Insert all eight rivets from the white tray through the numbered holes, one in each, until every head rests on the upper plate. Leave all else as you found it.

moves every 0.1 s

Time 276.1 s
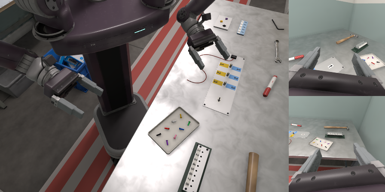C555 R460621330585533459465477409094e397539329 L564630380539523411408512462094e578560440

R500500500500500500460
R503501500500498501460 L499499500501501498500
R507504500500495504460 L499499500502504494500
R517509500499491509470 L499500499504508487500
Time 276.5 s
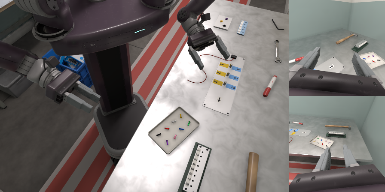C555 R463622330585537463471476407025e401539328 L564630380537522410408519467094e578560440

R528515501497485514500 L500500498506512478500
R537520502496481519500 L500501498508517471500
R545524502495478523500 L499501499510521464500
R548525503494477525500 L499502500511523461500
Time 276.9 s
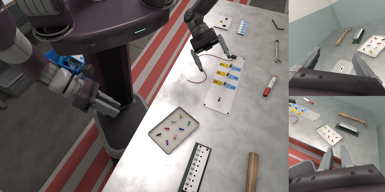C555 R480632330579560485508467406024e431531325 L564630379522520405423564496094e578557441

R548524504493479526500 L499503500511523460500
R547523504491480526500 L499503501510524459500
R545522505491482526500 L499503502510524460500
R544522506490483525500 L500504503510524460500
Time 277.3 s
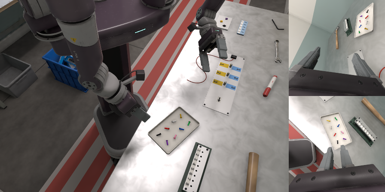C555 R501643332552585496548467419024e462526337 L564632380502528404479594527094e577550439

R542520507490485524500 L501504503509524460500
R540519507490487524500 L502504504508524460500
R539518508489488523500 L503504504508524461500
R541518508490489521500 L505504504508525460500
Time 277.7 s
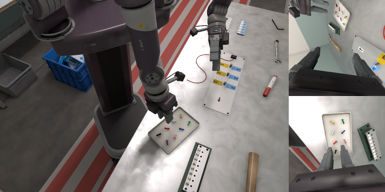C555 R519653335521597489573477436024e483531351 L566635381489543410547582534094e574542435

R542519509492490519500 L506503504508525460500
R540519509497490515500 L507502504508526461500
R535517509504491510500 L507502504508526461500
R526515507508492506500 L508501504507527461500
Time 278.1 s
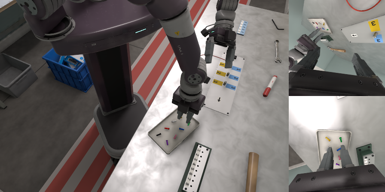C555 R536661339501600490585494447024e497545358 L569636383487560421593535512094e569534429

R518513505509493503500 L508500503507527462500
R512510503508495500500 L508499503507526464500
R506507501505497499500 L508499503507525467500
R502503500e501506497 L507498502507523471500e480490491
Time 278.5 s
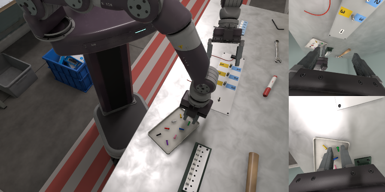C555 R541665340499600500588501453024e499555356 L574636384494573432595483474094e562527425

L505498501506519476500
R499500499500500499500 L503498501504514483500
L502498501502508490500
L501498501501504495500
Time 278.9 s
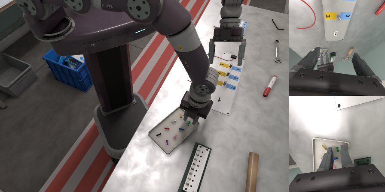C555 R541665340500600500588500453024e499555356 L576636384499578437583465456094e556525423

hold
hold
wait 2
R498498501
R497498501 L497498501
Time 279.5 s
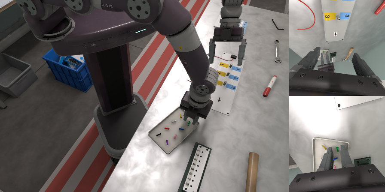C555 R541665340500600500588500453024e499555356 L576636384499578437582464455094e556525423

hold
hold
L499499500
hold
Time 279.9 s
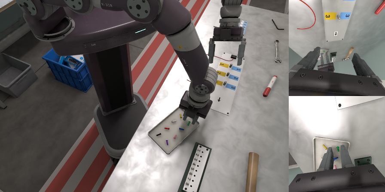C555 R541665340500600500588500453024e499555356 L575636385499578437582465455094e556524423

R499499500500500500494
R500501499
R500503498500499500500
R499503499
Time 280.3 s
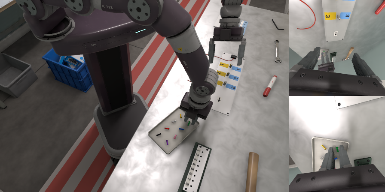C555 R541666340500600500588500453018e499556356 L575636385499578437582465455094e556524423

R499503499
R499503500
R499503500
R499504500
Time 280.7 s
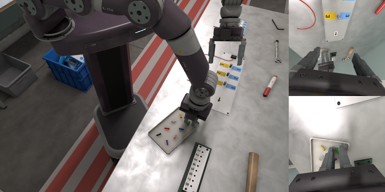C555 R541668339500600500589500453018e499558356 L575635385499578437582465455094e556524423

R499504500
R499504501
R499503501
hold
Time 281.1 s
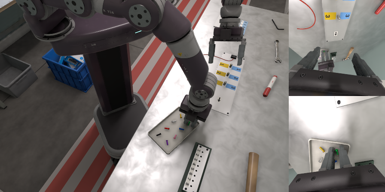C555 R541670339500600500589500453018e499560356 L575636384499578437582465455094e556524423

hold
R498499500500500500482
hold
hold
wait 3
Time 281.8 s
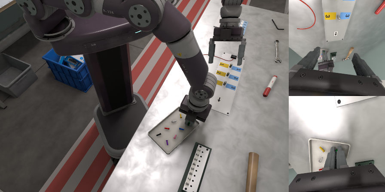C555 R541670339499600500589501453007e499560355 L575636385499578437582465455094e556524423

R498498500
R496498499
R494498498
R494498497
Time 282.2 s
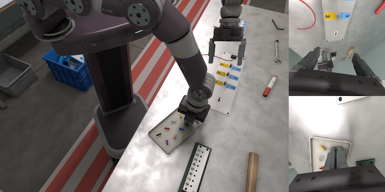C555 R539669339500600500588500453007e499559355 L575636385499578437582465455094e556524423

R495499498
R495500499500500500510
R497500500500500500509
hold
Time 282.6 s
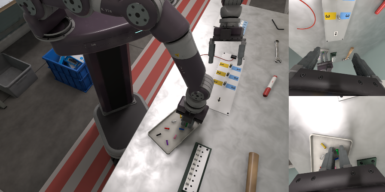C555 R538670338500600500588501453017e499558354 L575636385499578437582465455094e556524423

hold
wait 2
R499499501499499500500
R501498504
R503498507
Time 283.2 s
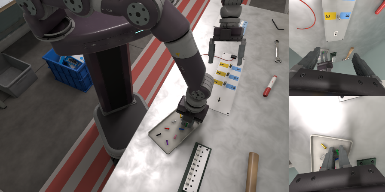C555 R539669339499600499589500454016e499558355 L575636384499578437582465455094e556524423

R502500507
R501501505
hold
hold
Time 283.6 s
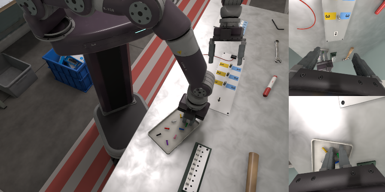C555 R540670341499600499589500454016e499559356 L575636384499578437582465455094e556524423

hold
R499499501501500499500
R499499501501501499484
R499499501
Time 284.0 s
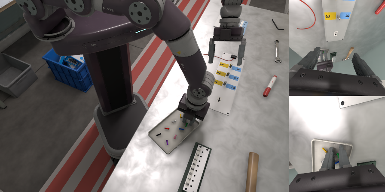C555 R540670341500600500589500453016e499558356 L575635385499578437582465455094e556524423

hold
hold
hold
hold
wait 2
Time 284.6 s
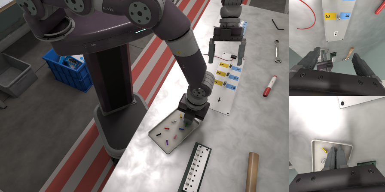C555 R540670341500600500588500453007e499558356 L575636385499578437582465455094e556524423

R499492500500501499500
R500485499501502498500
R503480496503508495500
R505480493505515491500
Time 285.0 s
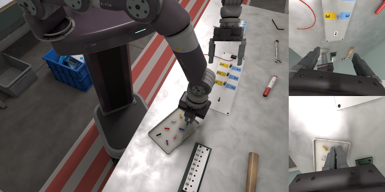C555 R541665340504600502586497448008e498553355 L575636385499578437582465455094e556524423

R508483488506523486500
R511488484506530483500
R513491482504536483500
R514491480501540484500
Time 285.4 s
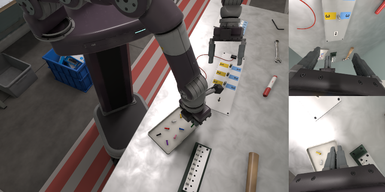C555 R546659334528596503554486417007e494547350 L575635384499578437582465455094e556524423

R513490477495542486500
R510491476490544487500
R507491478486544485500
R505490479483542482500
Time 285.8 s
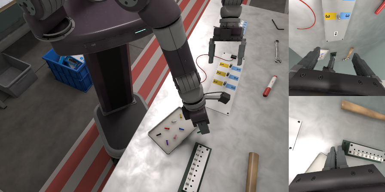C555 R551656324540586469489471405007e494547356 L575636385499578437582465455094e556524423

R502489480482538478500
R500490481481535473500
R497491481482531468500
R494491482482527465500
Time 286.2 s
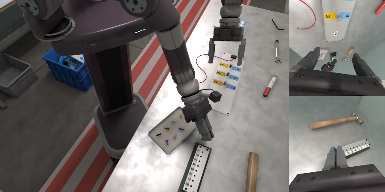C555 R551652314540557428431467436007e496559365 L575636385499578437582465455094e556524423

R492494485483523465500
R491498487485519466500
R492502490489513471500
R493504494491509478500
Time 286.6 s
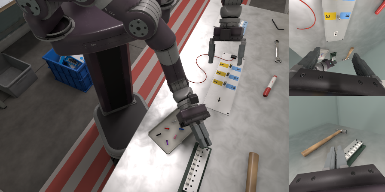C555 R548651308534522409407497464007e496578368 L575636385499578437582465455094e556524423

R495504497494505486500
R497503499497502492500
hold
hold
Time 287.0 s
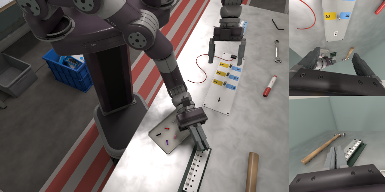C555 R547652306532512406405508469007e495586369 L575635385499578437582465455094e556524423

hold
hold
R500503501500500498500
R500506501500500497500
R500504501
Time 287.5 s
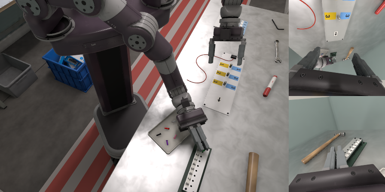C555 R547654307532511406405510469007e495588369 L575636385499578437582465455094e556524423

R500502501500500498500
R500501501
R500501501
R499501501
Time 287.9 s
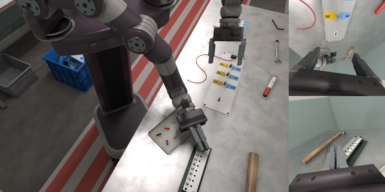C555 R548655307532511406406512469007e495590369 L575635385499578437582465455094e556524423

R497500501
R497500500
R498501498
R499501499
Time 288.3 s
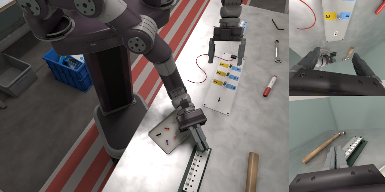C555 R547655307532510406406512469007e494591369 L575635385499578437582465455094e556524423

R500500501
R499499501
hold
hold
hold
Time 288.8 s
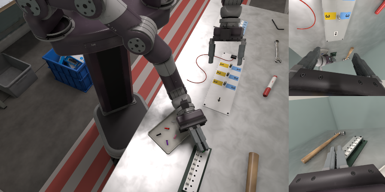C555 R547656307532511406406512469007e494591369 L575636384499578437582465455094e556524423

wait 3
R499500502500500500507
hold
R499501501499500499500
R499502501
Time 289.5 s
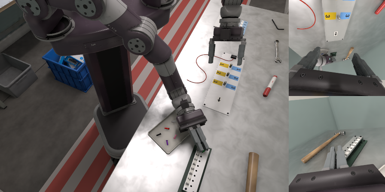C555 R547656307532510406406512469008e494592370 L575635385499578437582465455094e556524423

R498503501
R498504501
R498505500
R498504500501500501507
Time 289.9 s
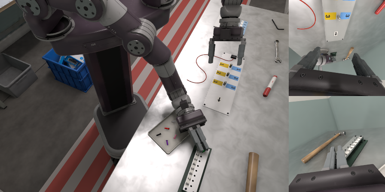C555 R548657307532509406406512469008e494593370 L575635385499578437582464455094e556525423

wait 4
R499499500500500500500
hold
hold
hold
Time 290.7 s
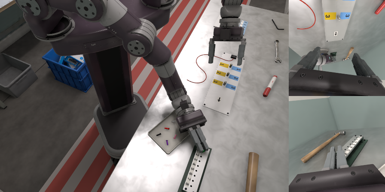C555 R548657307532509406406512469008e494593370 L575635385499578437582465455094e556524423

R499499500500500500510
R499499500500500500506
hold
hold
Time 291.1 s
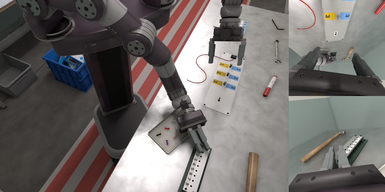C555 R548657307532509406406512469014e494593370 L575635384499578437582465455094e556524423

R498498501
R498495501501499501500
R497492502504498504510
R496490504509496509500
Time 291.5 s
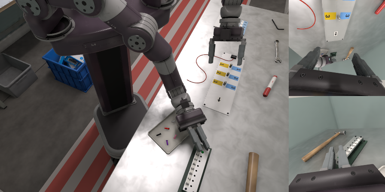C555 R547655308534515407406509467014e495589369 L575636384499578437582465455094e556524423

R494491507514492514500
R491495510521487520500
R488500514527483524500
R485504516530480526500
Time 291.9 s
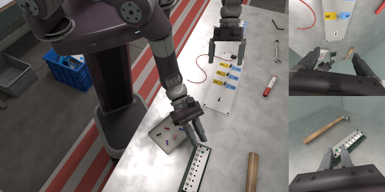C555 R543654313541554427415495448024e493563365 L575635385499578437582465455094e556525423

R483508518531478525500
R482509519532477523500
R479509521531475521500
R477508523529472520500
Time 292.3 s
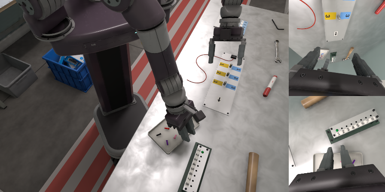C555 R535658321534590474441499420024e487546353 L575635384499578437582465455094e556525423

R475509525525471521500
R475511523516474521500
R476511519507479519500
R481510515502485516500
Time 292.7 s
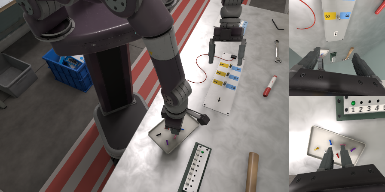C555 R526663330509600501471504404024e490545346 L575636384499578437582465455094e556524423

R487509510499490513500
R493507505499494508500
R496504503499497504500
hold
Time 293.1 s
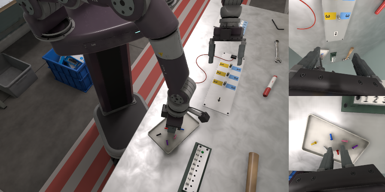C555 R523666332499600500479500402024e493548348 L575636384499578437582465455094e556524423

R498500501500500500500
hold
R499499500
R500500500500500500494
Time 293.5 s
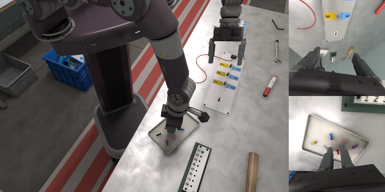C555 R523666332499600500479500402023e493548348 L575635385499578437582465455094e556524423

R500502500
R499503500500500499500
R499503500
R499504500
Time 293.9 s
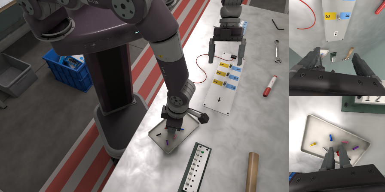C555 R523668332499600500479500402018e493550348 L575635384499578437582465455094e556524423

R499504501
R498504501
R499504501
R499503500
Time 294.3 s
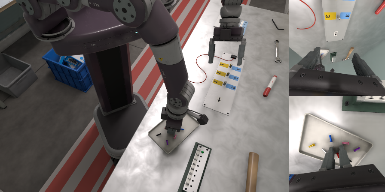C555 R523670332499600500479500402018e494552348 L575636385499578437582465455094e556524423

hold
hold
R499499500500499500482
hold
